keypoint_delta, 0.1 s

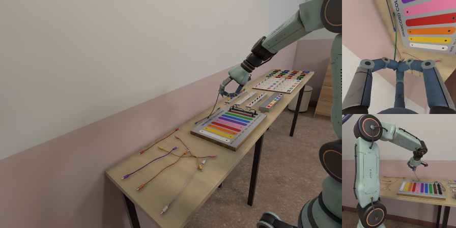R 221 290 799, -61 78 18, 0 22 -98, 2, tips 0 -11 133, 4 3 129, -8 8 133. Base. Camera 495, -4 42 91, 100 9 0

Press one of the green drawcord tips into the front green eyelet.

R513500476498501492498499501t500508494i495497497m509492492 B500500500
